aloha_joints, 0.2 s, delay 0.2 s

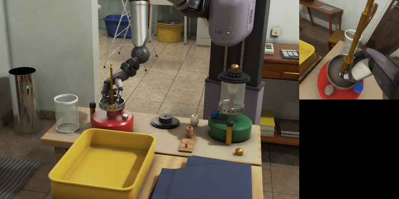R joints 124 25 6 108 45 41 16, 540 -276 122, 50 21 -84, 21 -97 -12, 18, tips 13 18 104, 13 61 106, 5 36 62, -9 33 56. Torso joints 824. Base. Camera 1799 522 720, -83 -42 -37, -46 89 2
[2.166, 0.442, 0.111, 1.888, 0.790, 0.712, 0.280, 0.23, 0.013, 0.018, 0.104, 0.013, 0.061, 0.106, 0.005, 0.036, 0.062, -0.009, 0.033, 0.056, 0.824, 0.000, 0.000, 0.000]

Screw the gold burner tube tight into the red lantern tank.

[2.078, 0.737, 0.372, 1.888, 0.763, 0.919, -0.008, 0.23, 0.013, 0.018, 0.104, 0.013, 0.062, 0.106, 0.005, 0.036, 0.062, -0.009, 0.033, 0.056, 0.824, 0.000, 0.000, 0.000]
